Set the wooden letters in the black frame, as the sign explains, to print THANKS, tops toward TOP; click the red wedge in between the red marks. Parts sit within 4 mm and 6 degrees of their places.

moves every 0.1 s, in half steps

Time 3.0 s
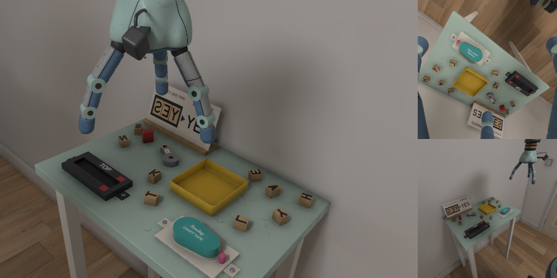C531 R487554357500600501415499553142t500418647i571541647m429541647e408474324

Rt500501500i499499500m501499500
Rt500504500i494496501m506496501
Rt500510503i477487506m523487506
Rt500512502i476486505m524486505
Rt500511502i476486503m524486503
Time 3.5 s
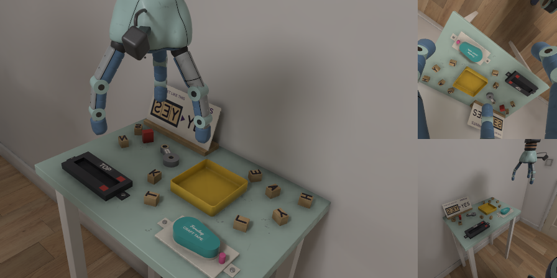C531 R487554357500600501415499552114t500427649i553530651m447530651e408474324

Rt500508501i476486500m524486500
Rt500509500i476486497m524486497
Rt500509499i477487495m523487495
Rt500511498i483491495m517491495
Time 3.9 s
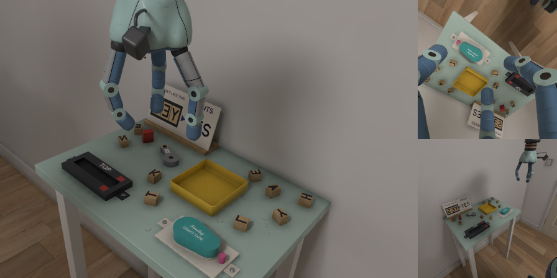C531 R487554357500600501415499552061t500440649i524514650m476514650e408474324

Rt500511497
Rt500508498
hold
hold
hold
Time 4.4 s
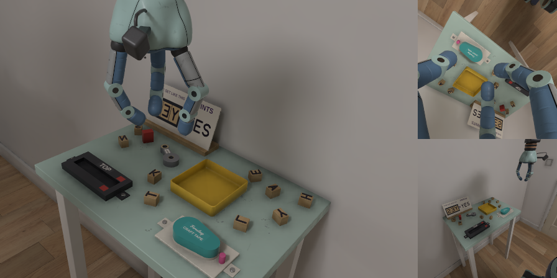C531 R487554357500600501415499552040t500451647i515509647m485509647e408474324

B504499500
B515496500
B529493500
B543490500
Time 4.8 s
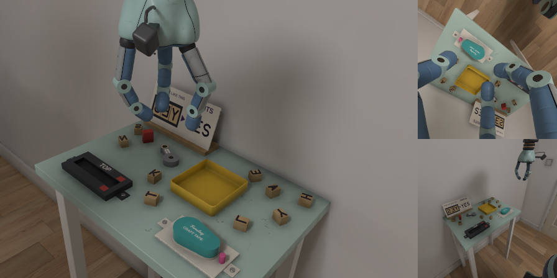C531 R491554361500600501415500552040t500451647i515509647m485509647e413474329

B552488501
B557487501
B556487500
B553487500
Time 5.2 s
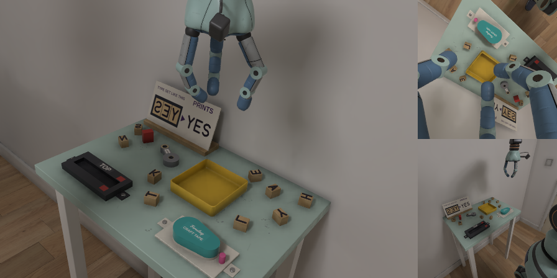C531 R508554379500600501415499552040t500451647i515509647m485509647e430474346

B544489500
B532492500
B518496500
hold
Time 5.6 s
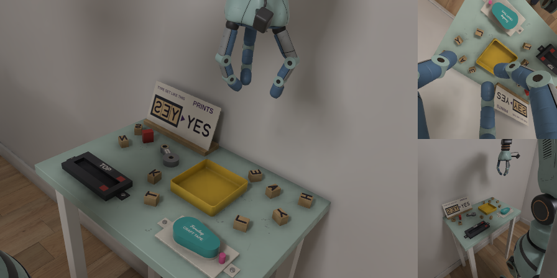C531 R520554390499600500415499552040t500451647i515509647m485509647e441474357

hold
hold
hold
hold
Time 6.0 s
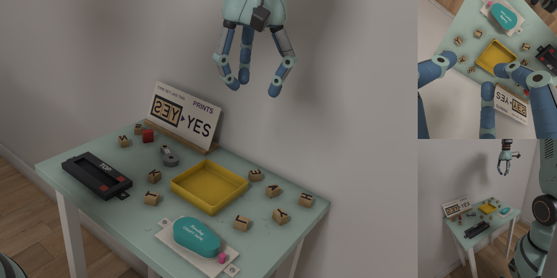C531 R519554389500600501415499552040t500451647i515509647m485509647e440474357

hold
hold
R491510514500506500500
R479522535501512498500
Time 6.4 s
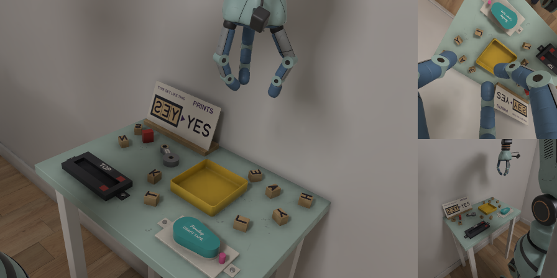C531 R519554390500600501415499553040t500451647i515509647m485509647e441474357

R463540560504518497500
R451554581504522497500
R445560589504524497500
R443562593504524495500
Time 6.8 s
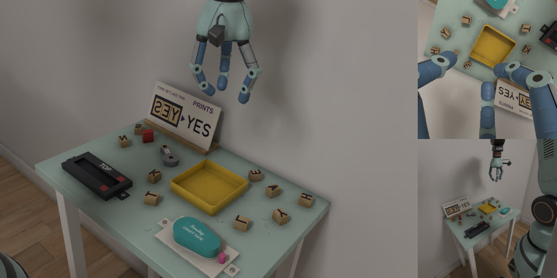C531 R509565406502600502425500566040t500451647i515509647m485509647e439474360

R442564594506526496500
R442564594506526496500
R443562593504526497500
R443562593504524497500
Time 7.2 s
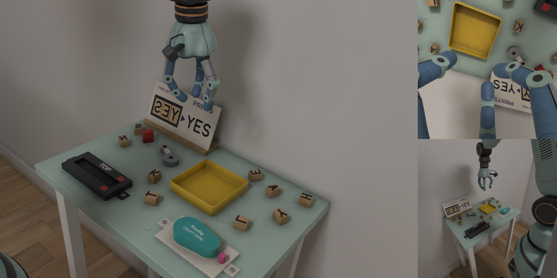C531 R496579426506600504439501579040t500451647i515509647m485509647e440477368

R442564594504524495500
R442564594504526495500
R442564594504526495500
R443562593504526495500
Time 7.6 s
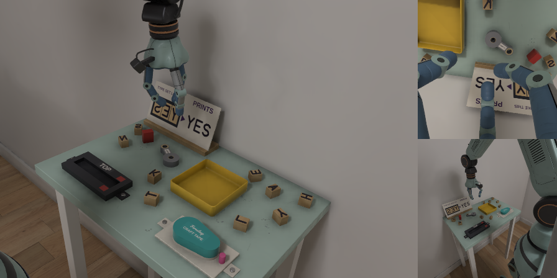C531 R483593446510599504455501589040t500451647i515509647m485509647e441483381

R442564594504526497500
R443564593504524497500
R444564595504524495500
R445562594504526495500
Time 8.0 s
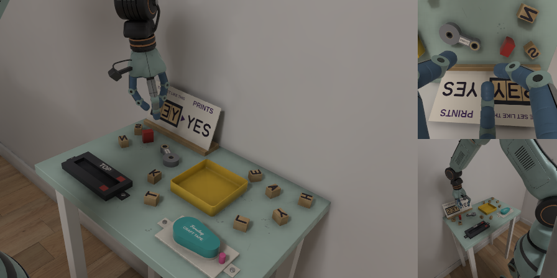C531 R471607466513599503473501596040t500451647i515509647m485509647e440494398

R444564591502526496500
R449564584502524496500
R465556561502520496500
R481540531504514497500
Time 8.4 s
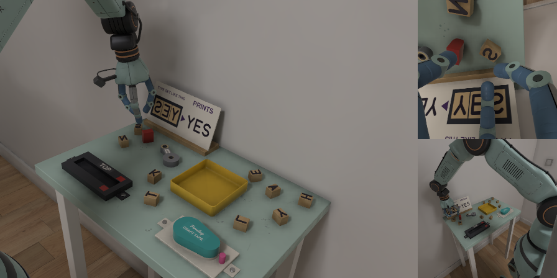C531 R460619482516599501489501599040t500451647i515509647m485509647e436509413

R492520512503508499500
hold
hold
hold
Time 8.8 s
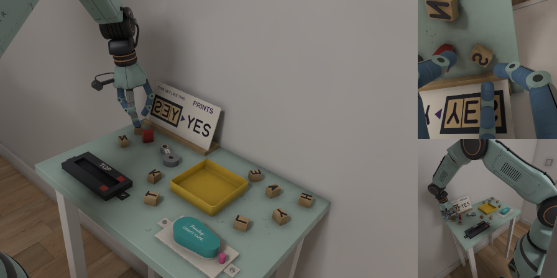C531 R459623485517599501494500600040t500451647i515509647m485509647e435511414

R500516500
R500534500501502498500
R500536500
R500528500
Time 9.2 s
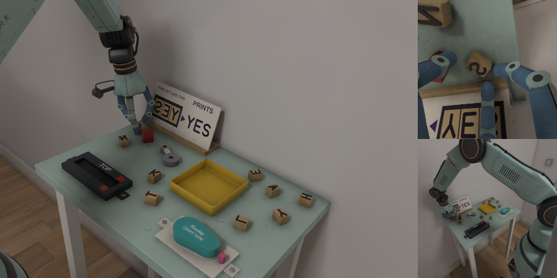C531 R459629485518598501495500600040t500451647i515509647m485509647e436514416

R500514500
hold
hold
Rt500511500i492495500m508495500
Rt500515500
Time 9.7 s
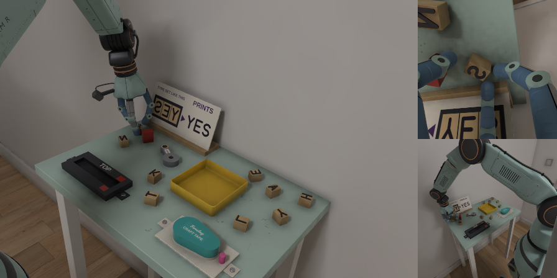C531 R459630485518598501495500600036t500454647i513508647m487508647e436515417

hold
hold
Rt500505499
Rt500507499i497497499m503497499
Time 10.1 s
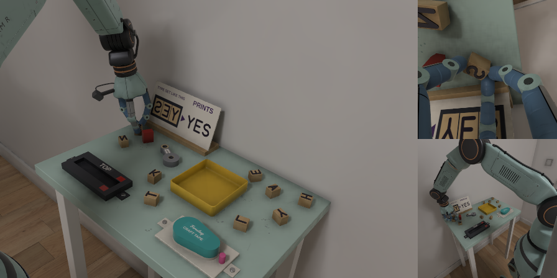C531 R459630485518598501495500600021t500464647i508505647m492505647e436515417

Rt500508498i496496498m504496498
Rt500509499i496495498m504495498
Rt500510498i496493497m504494497
Rt500511497i495493496m505493496
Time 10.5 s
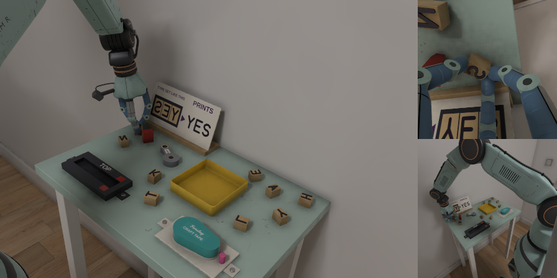C531 R459630485518598501495500600019t500465647i507505647m493505647e436515417

hold
hold
R500482500
R498460495
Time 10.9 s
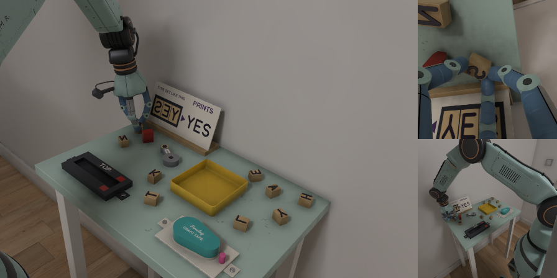C531 R459627485518598501495500600018t500466647i507505647m493505647e436514416

R483440470499510502500
R468434441497522501500
R453452416493534501500
R446478399491546500500
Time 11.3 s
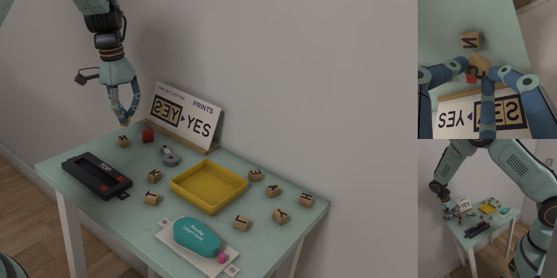C531 R451616470517598495514503599018t500466647i507505647m493505647e432501408

R444494394490550502500
R445500392489550504500
R445506395489550504500
R447512400489550504500
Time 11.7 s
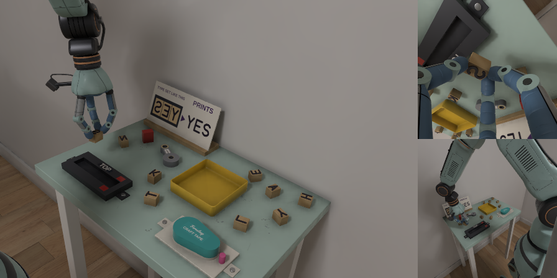C531 R440617447511598484549509587018t500466647i507505647m493505647e429492399

R462522429491542505500
R480528462494530504500
R493520486496516503500
R498506495
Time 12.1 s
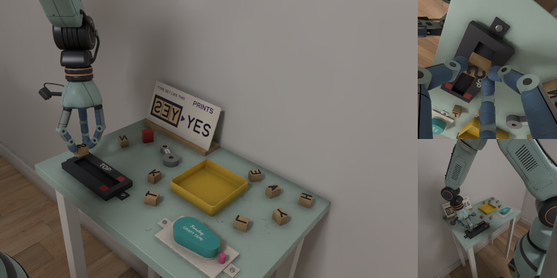C531 R436621439506597478564513576018t500466647i507505647m493505647e429492399

hold
hold
R500516500499500502500
R499530502
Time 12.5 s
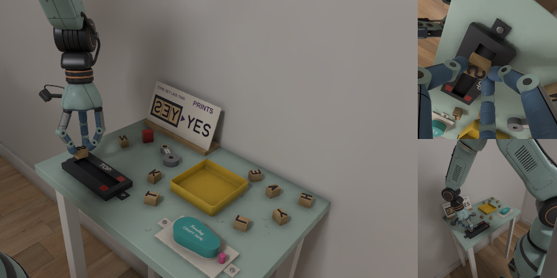C531 R436622439505597478564514576018t500466647i507505647m493505647e429492400

R499528502499500502500
R500518500
R502510501
R503504504501500498500
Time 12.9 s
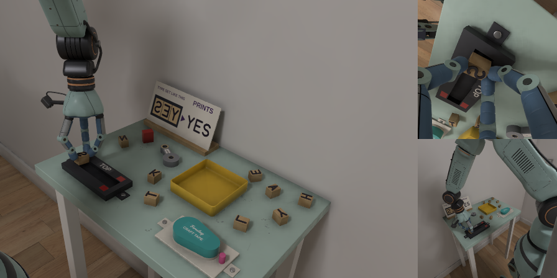C531 R436626440505597478564514576018t500466647i507505647m493505647e429495402

R497504501508500493500
R492506498516500485500
R492506498515500487500
R493506501511500492500
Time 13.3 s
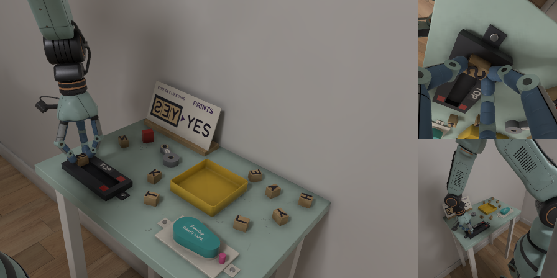C531 R435628440512598487564502576018t500465647i507505647m493505647e427493401

R496504500
R498502499
hold
hold
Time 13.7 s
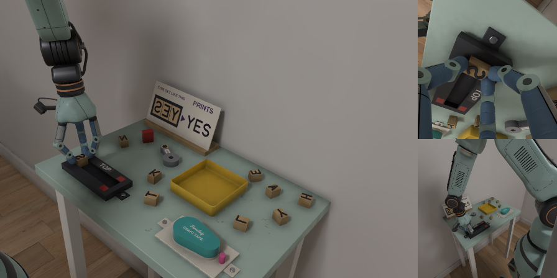C531 R434628440514598488564501577018t500465647i507505647m493505647e426493401

Rt500480499i510506500m490506500
Rt500472498i510506499m490506499
Rt500471497i510506499m490506499
Rt500493499i505503500m495503500
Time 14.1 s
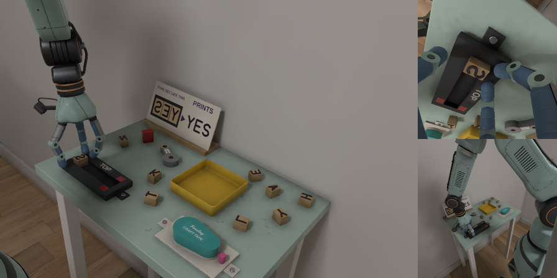C531 R434628440513598488564501577051t500438645i516510646m484510646e426493401

Rt500508501i500500501m500500501
Rt500513502m502499501
Ri498498501
Ri498498500m501499500
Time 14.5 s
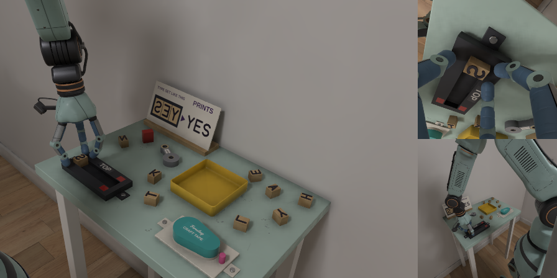C531 R434628440513598488564501577042t500449647i515509647m485509647e426493401

Rt500502500i498497500
hold
Ri500499500
Ri501501500
R500496500
R502478501
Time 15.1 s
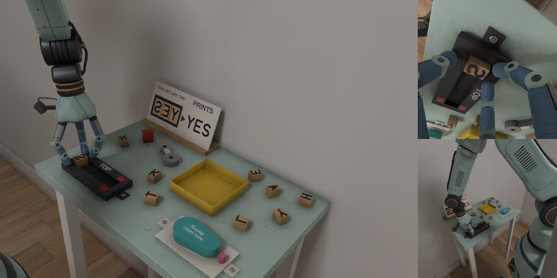C531 R434627440513598488564501577039t500451647i515508647m485509647e426493401

R510462498
R552460489503498504500i500501500
R599468478505494504500
R625482473507490508500
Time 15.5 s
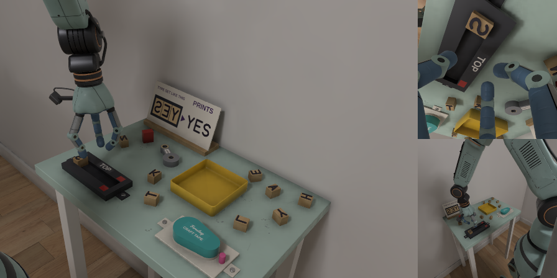C531 R449620437511599491562500578040t500451647i515509647m485509647e431488394

R633494472508488511500
R631502471510488511500
R623506474508488511500
R592514479507490508500
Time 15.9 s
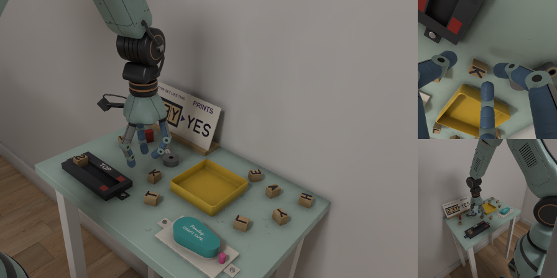C531 R476620432502600498555500583040t500451647i515509647m485509647e445488388

R554522488506492507500
R522516495
hold
hold
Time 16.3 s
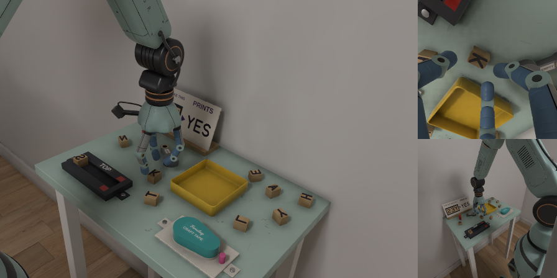C531 R480623431500600500553500585040t500451647i515509647m485509647e450491388

hold
hold
hold
R499516502
R498530504500502500500
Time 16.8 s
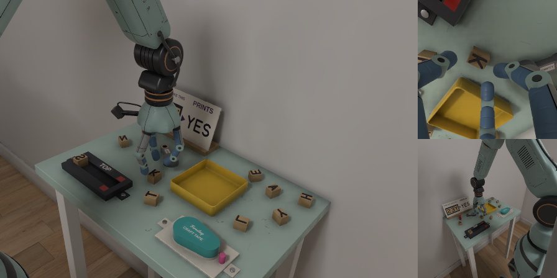C531 R480624431500600500553500585040t500451647i515509647m485509647e451492389

R498532504
R500526500
R500516500
R500506500
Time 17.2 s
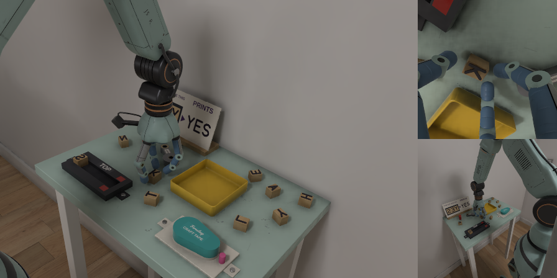C531 R480630431500600500554500584040t500451647i515509647m485509647e453495392

hold
hold
Rt500515500i492495500m508495500
hold
hold
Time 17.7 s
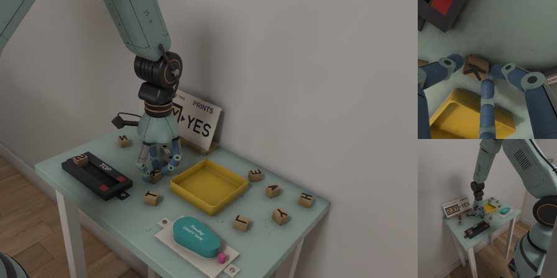C531 R480630431500600500554500584025t500462647i510506647m490506647e453495392

hold
Rt500505499i497497498m503498499
Rt500507498i496496497m504497498
Rt500509498i496495497m505496498
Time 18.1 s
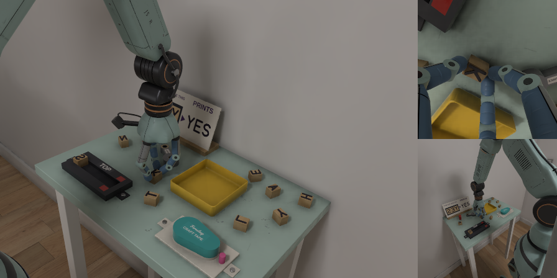C531 R480630431500600500554500584020t500464647i507505647m493505647e453495392

Rt500510498i496494497m505495498
Rt500511497m505494497
Rt500511497i495493496
hold
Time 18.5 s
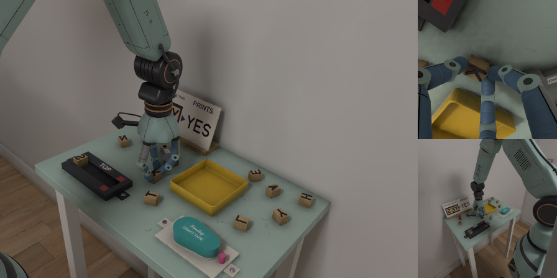C531 R480630431500600500554500584018t500465647i507505647m494505647e453495392

hold
R500482500
R500464500500498500500
R494458499500484500500
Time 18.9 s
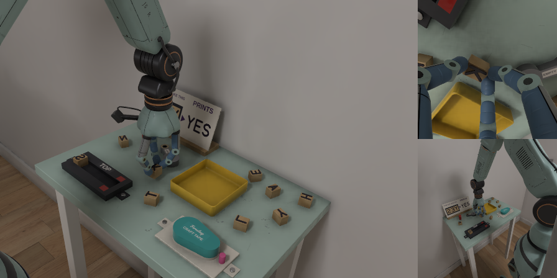C531 R480625431500600500552500585018t500465647i507505647m494505647e451493390

R485460499497464501500
R476466500496444500500
R465472499496428500500
R459478498496420500500
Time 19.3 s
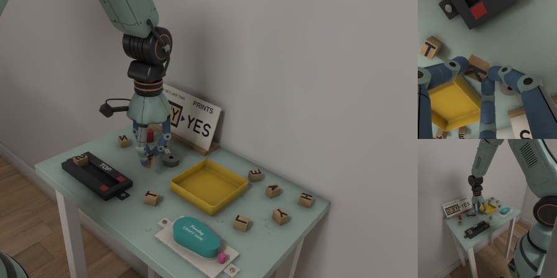C531 R474618431501600498510502600018t500465647i507505647m494505647e446488387

R454484498496420500500
R452492499496420500500
R453494500496420500500
R452498499496420500500
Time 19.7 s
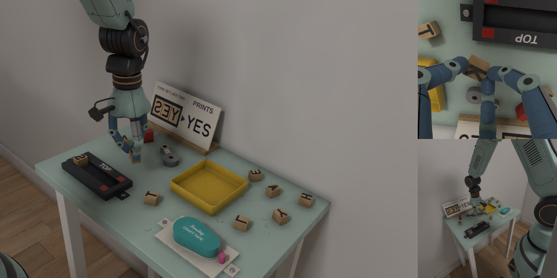C531 R464616430503600496451505587018t500465647i507505647m494505647e440485385

R452500499498420499500
R453500498498420499500
R453498498499420497500
R453500498499420497500
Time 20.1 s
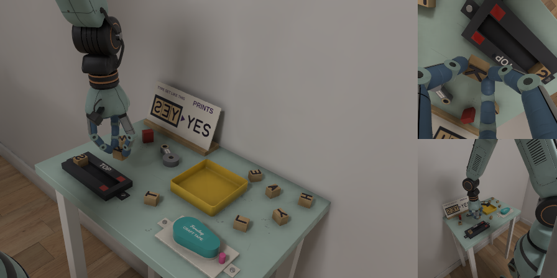C531 R453616430507600498410507544018t500465647i507505647m494505647e435483384

R450500499499420497500
R451502497499420497500
R453502498499420497500
R454504498502420496500
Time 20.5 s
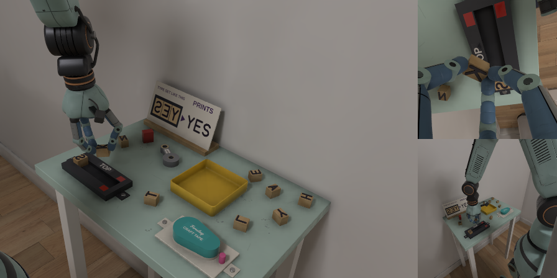C531 R443616429510599503402510485018t500465647i507505647m494505647e430481382

R453506498502420496500
R455512497501422498500
R461516497501424498500
R477518498503438499500
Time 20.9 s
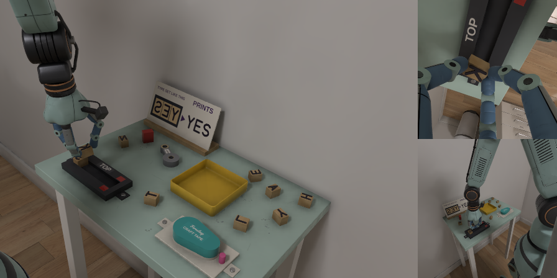C531 R434619429508599510426513434018t500465647i507505647m494505647e427480382

R490516498502454501500
R498510499502476501500
hold
R500500500500500500500
hold
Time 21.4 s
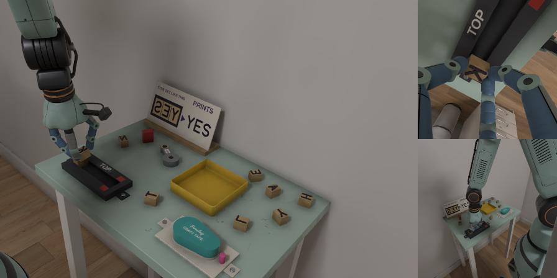C531 R433621429506599512437513423018t500465647i507505647m494505647e428481383

R502502501
R505504503
R506510505502498501500
R505518504
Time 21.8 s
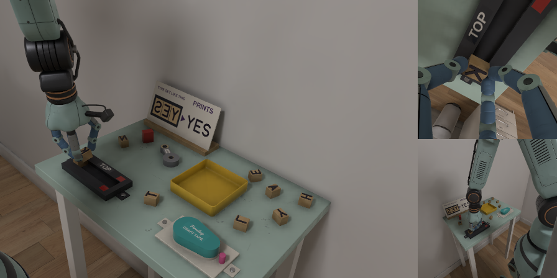C531 R434622430506599513438514423018t500465647i507505647m494505647e428482384

R502524501
R500520500
R498514499
R497508496
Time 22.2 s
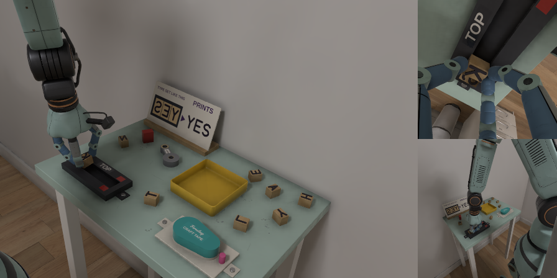C531 R434626429506599512438513423018t500465647i507505647m494505647e429484388

R497506496
R502506501493502506500
R505506504484500510500
R501506507485500513500
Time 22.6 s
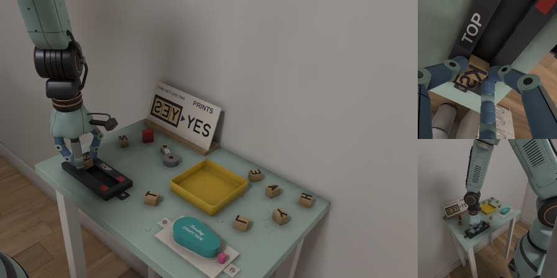C531 R434628430501600505437505422018t500465647i507505647m494505647e430486390

R499506506490500511500
R498506504495500506500
hold
hold
